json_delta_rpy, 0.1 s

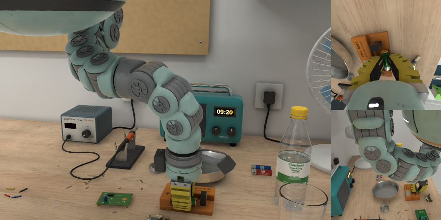R 92 -233 32, 21 0 -98, -98 1 -21, 11. Camera -524 -324 393, 94 20 -27, 21 -98 0

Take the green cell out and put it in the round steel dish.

{"arm": {"position": {"x": 0.0, "y": 0.0, "z": 4.0}, "grip": 0.10}}
